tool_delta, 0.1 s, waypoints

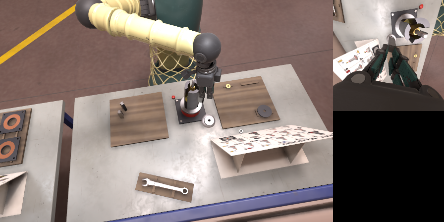R 116 684 425, 12 99 -4, 26 1 96, 13. Base. Camera 993, -5 89 45, 100 6 0

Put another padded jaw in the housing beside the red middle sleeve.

R510533475500500506495 B500500500
